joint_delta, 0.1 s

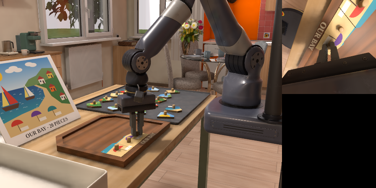R joints -55 45 89 0 46 96, 321 375 37, 0 -1 -100, 65 76 0, 11. Torso joints 505. Base. Camera -79 1138 376, 44 -87 -24, -89 -45 0

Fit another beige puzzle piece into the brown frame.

R500501500500500500519 B500500500
